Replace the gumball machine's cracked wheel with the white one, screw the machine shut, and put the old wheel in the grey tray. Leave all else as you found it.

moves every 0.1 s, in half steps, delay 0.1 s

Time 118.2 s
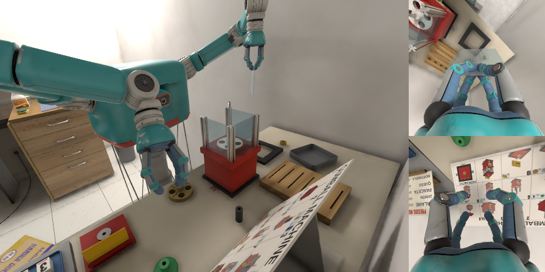C527 R475565323526579444588457480047t500470623i531500623m500530623r470500623e398497329 L546524445500600500442500582002t500508622i508500622m500493622r493500622e544493514

R476610463500508500500 Li472493476r525493480
R476610465500508500500 Li472493476r525493480
R476600469500506498500 Li472493476r526493480
R480576477500504498500 Li472493476r525493480
R489548485500504500500 Li472493476r525493480
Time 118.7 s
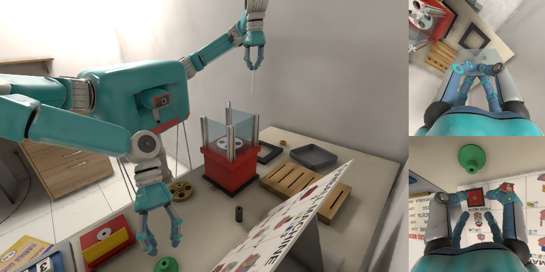C527 R468597313522579443586456473047t500470623i531500623m500530623r470500623e400516324 L547524445500600500442500582002t500508622i508500622m500493622r493500622e544493514

R496520494 Li472493476r525493480
Li472493476r525493480
Li472493476r525493480
R498496500 Li472493476r525493480
Li472493476r525493480
Li472493476r525493480
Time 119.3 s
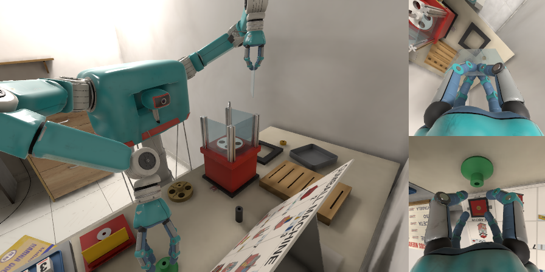C527 R468602311521579442586457472047t500470623i531500623m500530623r470500623e401517324 L546524445500600500442500582002t500508622i508500622m500493622r493500622e544493514

Li472493476r525493480
Li472493476r525493480
Li472493476r525493480
Li472493476r525493480
R498502502 Li472493476r525493480
R498518502 Li472493476r525493480
R498532504e516516501 Li472493476r525493480
R498536502 Li472493476r525493480
R498528502 Li472493476r525493480
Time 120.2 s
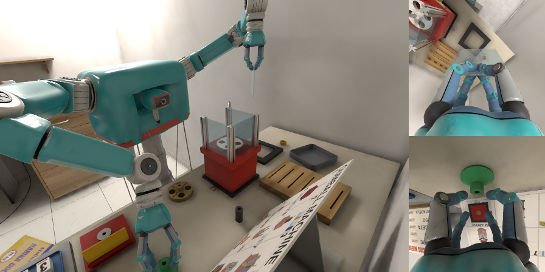C527 R468608311521579442586457472047t500470623i531500623m500530623r470500623e403520324 L547524445500600500442500582002t500508622i508500622m500493622r493500622e544493514

R498514502 Li472493476r525493480
Li472493476r525493480
Li472493476r525493480
Li472493476r525493480
Rt500507500i493500500m500495501r505500501 Li472493476r525493480
Rt500512500i487500500m500489501r511500501 Li472493476r525493480
Rm500488500r512500500 Li472493476r525493480
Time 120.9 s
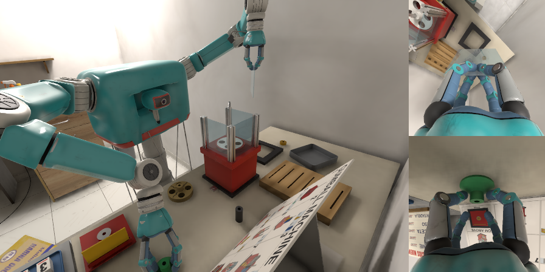C527 R468610311521579442586457472043t500473623i528500624m500529623r471500623e404522324 L546524445500600500442500582002t500508622i508500622m500493622r493500622e544493514

Rt500506500i494500500m500494500r506500500 Li472493476r525493480
Rt500503499i496500498m500497499r503500499 Li472493476r525493480
Rt500507496i489500495m500493496r507500496 Li472493476r525493480
Rt500512495i483500492m500487494r513500494 Li472493476r525493480
Rt500513494i480500491m500485493r515500493 Li472493476r525493480
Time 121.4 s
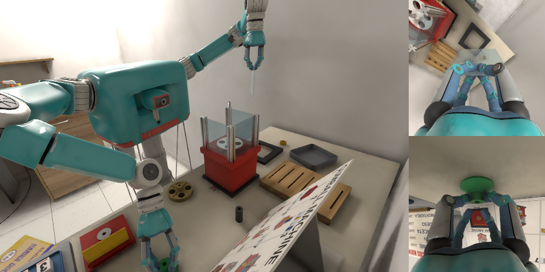C527 R468610311521579442586457472025t500479624i523500624m500517622r483500622e404522324 L546524445500600500442500582002t500508622i508500622m500493622r493500622e544493514

Rm500490495r510500495 Lt500488493i472493476r525493480
Li472493476r525493480
R498492500m500498499r502500499 Li472493476r525493480
R500476500 Lt500487492i472493476r525493480
R500456504 Li472493476r525493480
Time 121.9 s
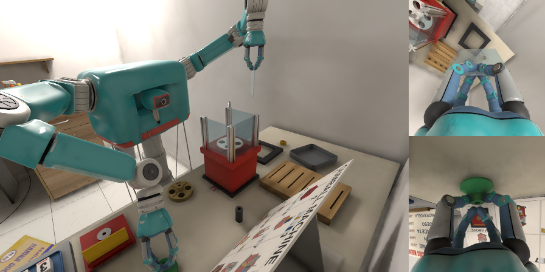C527 R467609311521579442586457472014t500480623i522500624m500507617r493500617e403521324 L546524445500600500442500582002t500508622i508500622m500493622r493500622e544493514

R505434510 Li472493476r525493480
R511418521500498500500 Li472493476r525493480
R525410543500494500500 Li472493476r525493480
R536410560500492500500 Li472493476r525493480
R542408567500490500500 Li472493476r525493480
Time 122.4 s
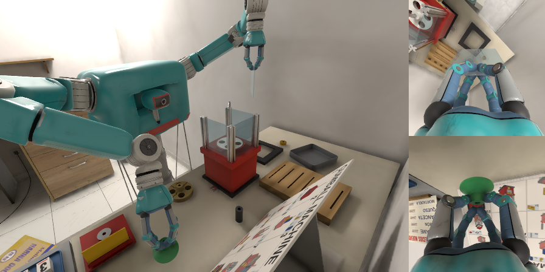C527 R472590318523579443586456475014t500480623i522500624m500507617r492500617e403509326 L546524445500600500442500582002t500508622i508500622m500493622r493500622e544493514

R543408569500490500500 Li472493476r525493480
R541410570500490500500 Li472493476r525493480
R541410570500490500500e538448530 Li472493476r525493480
R543410571500490500500 Li472493476r525493480
R543408571500492500500 Li472493476r525493480
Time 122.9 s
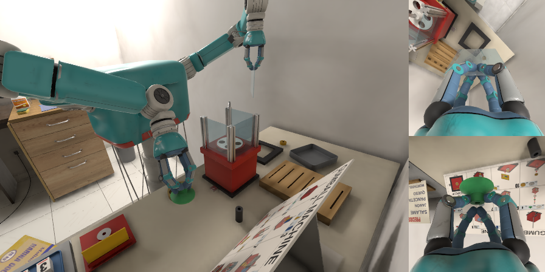C527 R483566337528579445588457483014t500480623i522500624m500507617r492500617e411496333 L546524445500600500442500582002t500508622i508500622m500493622r493500622e544493514

R541410570500492500500 Li472493476r525493480
R542410567500490500500 Li472493476r525493480
R545412571500490500500 Li472493476r525493480
R545416575500490500500 Li472493476r525493480
R547428581500490500500 Li472493476r525493480
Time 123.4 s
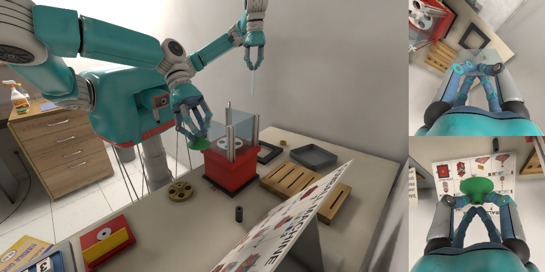C527 R495543356533579448590457491014t500480623i522500624m500507617r492500617e421484344 L546524445500600500442500582002t500508622i508500622m500493622r493500622e544493514

R554440589500490498500e554468561 Li472493476r525493480
R558456594500490498500 Li472493476r525493480
R558470598500490500500 Li472493476r525493480
R558486598500490500500 Li472493476r525493480
R554492589498490498500 Li472493476r525493480
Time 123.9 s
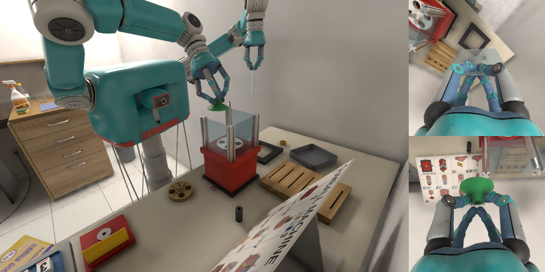C527 R510531381537579452590457499014t500480623i522500624m500507617r492500617e438480362 L546524445500600500442500582002t500508622i508500622m500493622r493500622e544493514

R541496570 Li472493476r525493480
R525496544500496498500 Li472493476r525493480
R509498521 Li472493476r525493480
Li472493476r525493480
Li472493476r525493481
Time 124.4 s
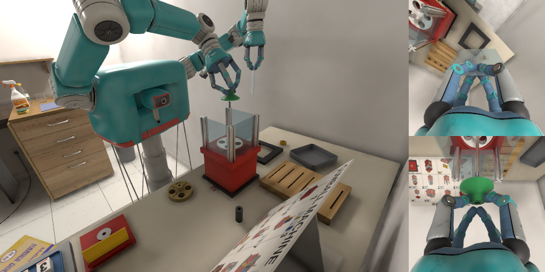C527 R518531394540579453590456503014t500480623i522500624m500507617r492500617e444481370 L546524445500600500442500582002t500508622i508500622m500493622r493500622e544493514

Ri481501491 Li472493476r525493481
R498498500502500500500i481501491 Li472493476r525493481
R496502500504500500500i481501491 Li472493476r525493480
R496506500506500498500i481501491 Li472493476r525493480
R496508500506500498500i481501491 Li472493476r525493481
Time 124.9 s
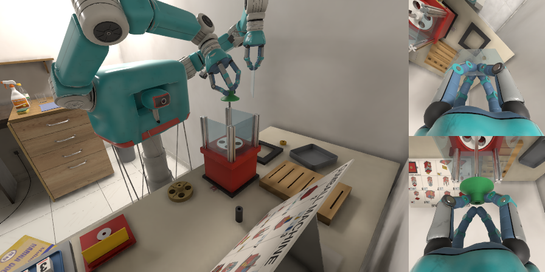C527 R518532394541580455590455502014t500480623i522500624m500507617r492500617e444481369 L546524445500600500442500582002t500508622i508500622m500493622r493500622e544493514

R496508502504500498500i481501491 Li472493476r525493481
R496508502i481502491 Li472493476r525493481
R496508502i481502491 Li472493476r525493481
R498508500i481502491 Li472493476r525493481
R498508502i481502491 Li472493476r525493481
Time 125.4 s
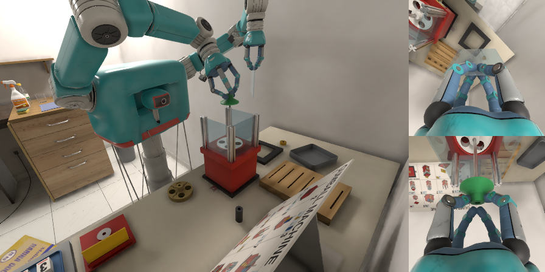C527 R517534394541580456589455501014t500480623i522500624m500507617r492500617e444482368 L546524445500600500442500582002t500508622i508500622m500493622r493500622e544493514

R498508502i481502491 Li472493476r525493481
R498508502i481502491 Li472493476r525493481
R498508500i481502491 Li472493476r525493481
R498508500i481502491 Li472493476r525493481
R498508502i481502491 Li472493476r525493481
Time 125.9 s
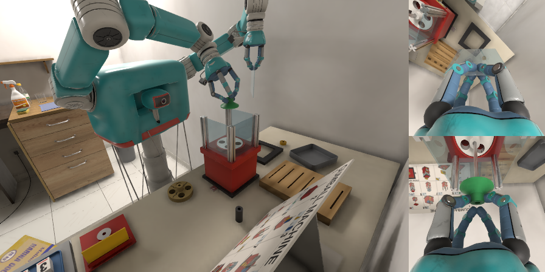C527 R517538394541580456589455501014t500480623i522500624m500507617r492500617e445484367 L546524445500600500442500582002t500508622i508500622m500493622r493500622e544493514

R498508502i481502491 Li472493476r525493481
Ri481502491 Li472493476r525493481
Ri481502491 Li472493476r525493481
Ri481502491 Li472493476r525493481
Ri481502491 Li472493476r525493481
R498504502i481502491 Li472493476r525493481
R498530500i481502491 Li472493476r525493481
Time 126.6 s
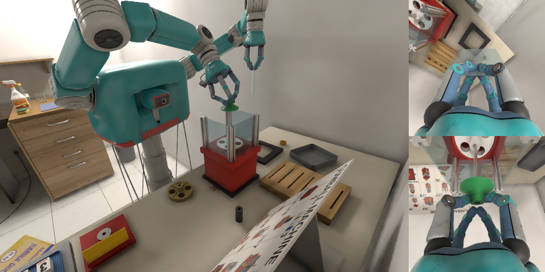C527 R517539394541580456589455501014t500480623i522500623m500507617r492500617e445484367 L546524445500600500442500582002t500508622i508500622m500493622r493500622e544493514

R498560500i481502491 Li472493476r525493481
R498584500i481502491 Li472493476r525493481
R498590502i481502491 Li472493476r525492481
R498578502i481502491e520536501 Li472493476r525492481
R498558502i481502491e514526503 Li472493476r525492481
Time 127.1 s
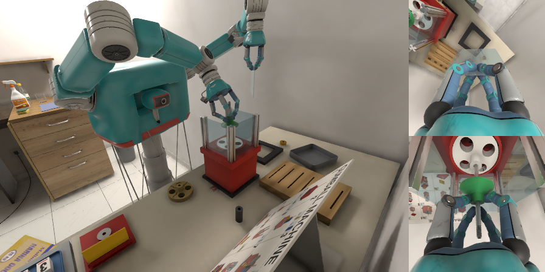C527 R518558394541580456589455501014t500480623i522500623m500507617r492500617e450494366 L547524445500600500442500582002t500508622i508500622m500493622r493500622e544493514

R498538502i481502491e510518501 Li472493476r525492481
R496522502i481502491 Li472493476r525492481
R498508500i481502491 Li472493476r525492481
Ri481502491 Li472493476r525492481
Ri481502491 Li472493476r525492481
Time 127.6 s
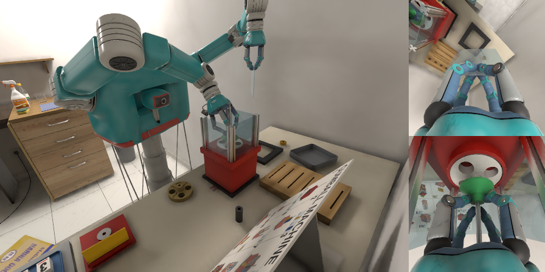C527 R517566394541580456589455501014t500480623i522500623m500507617r492500617e452496367 L546524445500600500442500582002t500508622i508500622m500493622r493500622e544493514

Ri481503491 Li472493476r525492481
Rt500507497i488502495m500499499r501500499 Li472493476r525492481
Rt500502499i497500499m500499500r501500500 Li472493476r525492481
Rt500499500i501500500m500501500r499500500 Li472493476r525492481
Rt500498500i502500500m500503500r497500500 Li472493476r525492481
Rt500497500i503500500m500504500r496500500 Li472493476r525492481
Rt500495500i505500500m500508502r492500502 Li472493476r525492481
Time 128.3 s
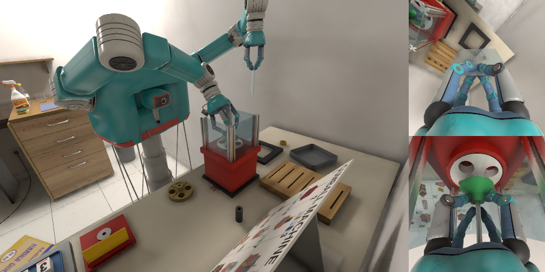C527 R518566394541580456589455501019t500477623i525500624m500510617r490500617e452496367 L546524445500600500442500582002t500508622i508500622m500493622r493500622e544493514

Rt500490500i509500499m500516504r485500504 Li472493476r525492481
Rt500489499i510500499m500517504r484500504 Li472493476r525492481
Rt500491499i506500499m500514503r486500503 Li472493476r525492481
Rt500498500i501500500m500509502r491500502 Li472493476r525492481
Rt500502500i497500500 Li472493476r525492481
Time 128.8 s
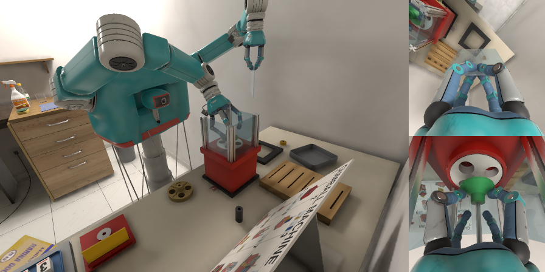C527 R518566394541580456589455501048t500466623i534500623m500527622r474500622e452496367 L546524445500600500442500582002t500508622i508500622m500493622r493500622e544493514

Rm500503501r497500501 Li472493476r525492481
Rt500502500 Li472493476r525492481
Li472493476r525492481
Li472493476r525492481
Li472493476r525492481
R498490502 Li472493476r525492481
R498464502 Li472493476r525492481
R498438500 Li472493476r525492481
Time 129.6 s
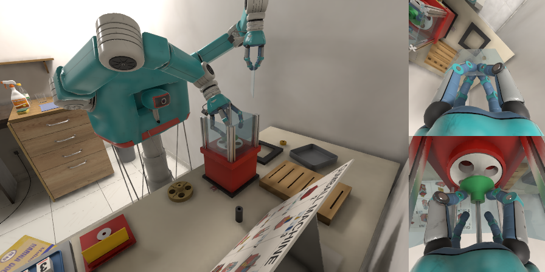C527 R517565394541580456589455501048t500469623i531500623m500530623r470500623e452496367 L547524445500600500442500582002t500508622i508500622m500493622r493500622e544493514

R500418500 Li472493476r525492481
R500410500 Li472493476r525492481
R500406502 Li472493476r525492481
R498410498502504502500 Li472493476r525492481
R499420488506514504500 Li472493476r525492481
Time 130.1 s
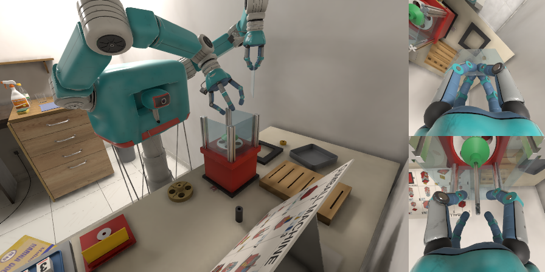C527 R518543394541580456589455501048t500469623i531500623m500530623r470500623e447486367 L546524445500600500442500582002t500508622i508500622m500493622r493500622e544493514

R500434472510528507500 L494496496500502500500i472493476r525492481
R499452456517544513500 L479492483500510500500i472493476r525492481
R500466444523556515500 L460486467500518500500i472493476r525492481
R500474438525562514500 L438482446500528500500i472493476r525492481
R498478434527562510500 L424482433500534500500i472493476r525492481
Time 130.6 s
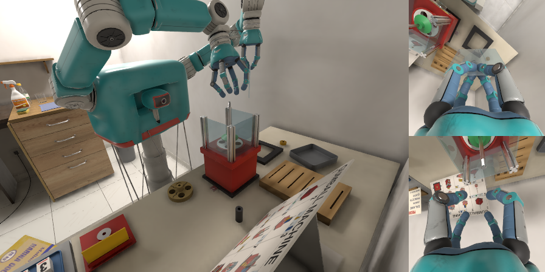C527 R517530383517590459586467462048t500469623i531500623m500530623r470500623e446484369 L541523440500600500450500587002t500508622i508500622m500493622r493500622e544492510

R498482432528562502500 L417486429500536500500i472493476r525492481
R498488430530562496500 L415488429500538500500i472493476r525492481e477484421
R498494430530562492500 L415492427500538500500i472493476r525492481e471484420
R496500432530560492500 L417494427498538500500i472493476r525492481e467490418
R496508438530560492500 L419496429498536500500i472493476r524492481e465494420
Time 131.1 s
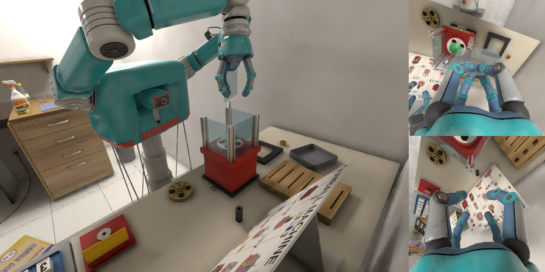C527 R517527363499599486545488411048t500469623i531500623m500530623r470500623e447491364 L517520418500600500487500599002t500508622i508500622m500493622r493500622e537488485

R497522446526554494500 L426500439500534498500i472493476m501530474r524492481
R497544454516536497500 L443506454506528494500i472493476m501530474r524492481
R496568462508516497500 L464512472507520492500i472493476m501530474r524492481
R496594474 L483518489506510496500i472493476m501530474r524492481
R499612484 L494516498i472493476m501530474r524492481
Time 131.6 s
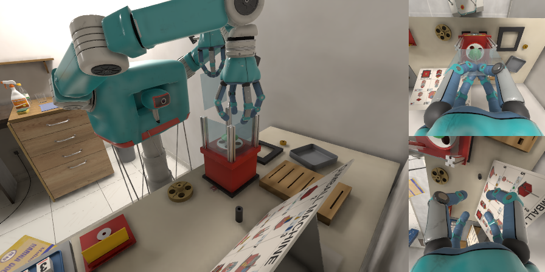C527 R516543352500600500517500402048t500469623i531500623m500530623r470500623e445500354 L504523407504600504509496600002t500508622i508500622m500493622r493500622e529488470

R499620490 L500508502i472493476m501530474r524492481
R497620490 Li472493476m501530474r524492481
R495618488e499550482 L498498502i472493476m501530474r524492481
R497618488e503552490 Li472493476m501530474r524492481
R497614492e505562492 Li472493476m501530474r524492481
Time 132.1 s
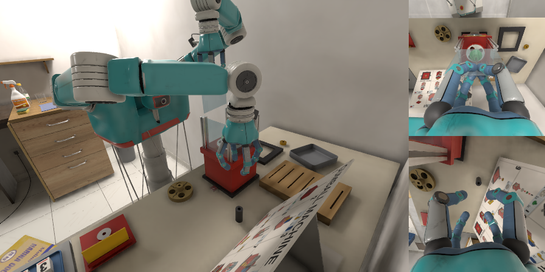C527 R516573348500600500518500402048t500469623i531500623m500530623r470500623e444512348 L504525407504600504509495600002t500508622i508500622m500493622r493500622e530488470

R497606492e508564495 Li472493476m501530474r524492481
R497580492e506546500 Li472493476m501530474r524492481
R498550496 Li472493476m501530474r524492481
R498520500 Li472493476m501530474r524492481
Li472493476m501530474r524492481
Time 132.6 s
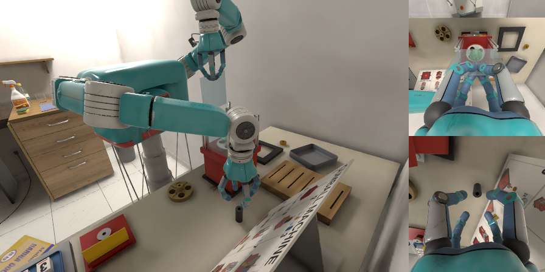C527 R516595347500600500518500402048t500469623i531500623m500530623r470500623e446525347 L504525407504600504509496600002t500508622i508500622m500493622r493500622e530488470

Li472493476m501530474r524492481
Li472493476m501530474r524492481
Li472493476m501530474r524492481
Li472493476m501530474r524492481
Li472493476m501530474r524492481
R500496500 Li472493476m501530474r524492481
Li472493476m501530474r524492482
R498496502 Li472493476m501530474r524492482
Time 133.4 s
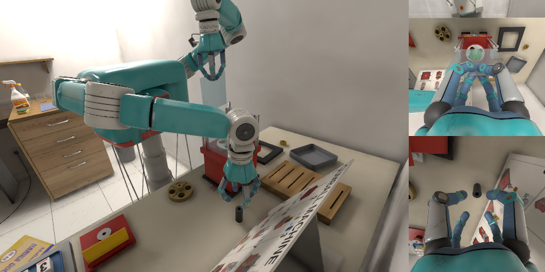C527 R516595346500600500518500402048t500469623i531500623m500530623r470500623e446525347 L504525407504600504509496600002t500508622i508500622m500493622r493500622e530488470

Li472493476m501530474r524492482
Li472493476m501530474r524492481
L500500502498502498500i472493476m501530474r524492481
L500504502496504496500i472493476m501530474r524492482
L500504502i472493476m501530474r524492482
Li472493476m501530474r524492482
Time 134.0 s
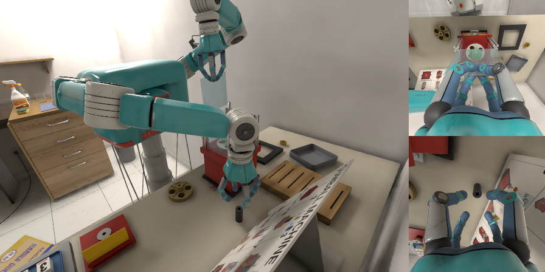C527 R516595346500600500518500402048t500469623i531500623m500530623r470500623e446525347 L505526407505600502510497599002t500508622i508500622m500493622r493500622e530489470

Li472493476m501530474r524492482
Li472493476m501530474r524492482
Li472493476m501530474r524492482
Li472493476m501530474r524492482
Li472493476m501530474r524492482
Li472493476m501530474r524492482
Li472493476m501530474r524492482
L498498500i472493476m501530474r524492482
L498500500i472493476m501530474r524492482
L498502500i472493476m501530474r524492482
L496502502i472493476m501530474r524492482
L496504502i472493476m501530474r524492482
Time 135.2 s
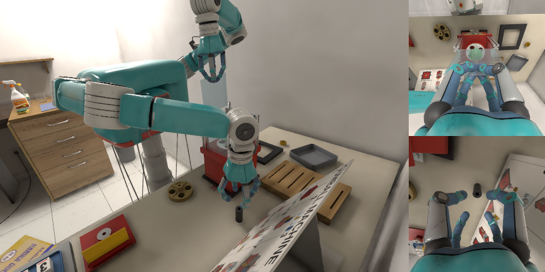C527 R516595346500600500518500402048t500469623i531500623m500530623r470500623e446525347 L505526407505600502510497599002t500508622i508500622m500493622r493500622e531489470

L498504502i472493476m501530474r524492482
L498504500i472493476m501530474r524492482
L496502498i472493476m501530474r524492482
Li472493476m501530474r524492482
L496498500i472493476m501530474r524492482
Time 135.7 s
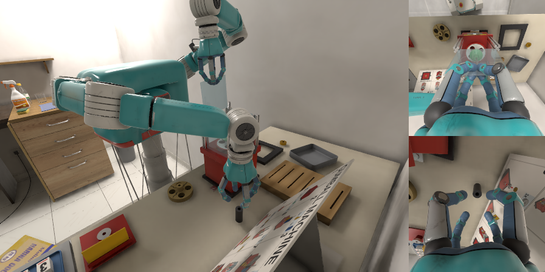C527 R516595346500600500518500402048t500469623i531500623m500530623r470500623e446525347 L504528407505600502510497599002t500508622i508500622m500493622r493500622e531490470

L498500502i472493476m501530474r524492482
L498506502i472493476m501530474r524492482
L498506502i472493476m501530474r524492482
Li472493476m501530474r524492482
Li472493476m501530474r524492482
